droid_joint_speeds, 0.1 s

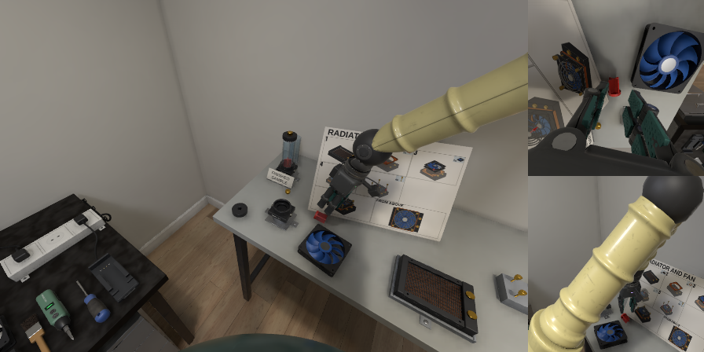R joints 152 28 16 128 -46 -28 -2, 598 -186 99, 12 21 -97, -69 72 7, 36. Torso joints 579. Base. Camera 135 3 587, 77 4 -64, 5 -100 0

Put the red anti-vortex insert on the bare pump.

[-0.17, 0.17, 0.06, 0.00, -0.29, -0.05, -0.69, 0.68, 0.003, 0.000, 0.000, 0.00]
